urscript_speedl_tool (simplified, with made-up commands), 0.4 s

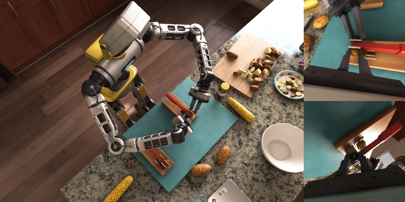R 147 1115 442, 31 64 70, -62 -42 66, 25. L 190 1119 487, -33 66 -68, -64 37 67, 23. Base. Camera 1191, -4 90 44, 100 4 0

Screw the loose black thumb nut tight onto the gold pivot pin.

right: speedl(in_tool([0.001, -0.003, 0.000, -0.90, 0.00, 0.90]), a=5)
right: rq_move(254)
left: speedl(in_tool([0.001, 0.002, -0.002, 0.85, 0.02, 0.87]), a=5)
left: rq_move(255)
set_base([0.000, 0.000, 0.000])
